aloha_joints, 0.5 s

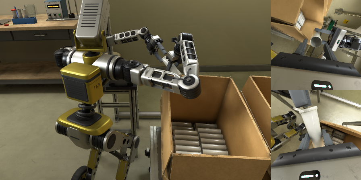R joints 95 102 -67 126 119 -91 -28, 298 -341 942, 23 36 -90, 84 -54 0, 41. L joints 90 -9 -76 66 132 -60 35, 339 -269 983, -46 -77 -45, -24 -38 89, 56. Torso joints 257. Base. Camera -796 -694 1483, 75 41 -51, 46 -89 -4
[1.572, -0.160, -1.325, 1.155, 2.310, -1.047, 0.612, 0.51, 1.656, 1.778, -1.177, 2.191, 2.072, -1.580, -0.494, 0.38, 0.257, 0.000, 0.000, 0.000]

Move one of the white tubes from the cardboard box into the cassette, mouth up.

[1.562, -0.208, -1.344, 1.145, 2.284, -1.010, 0.627, 0.26, 1.656, 1.778, -1.177, 2.191, 2.072, -1.580, -0.494, 0.25, 0.257, 0.000, 0.000, 0.000]
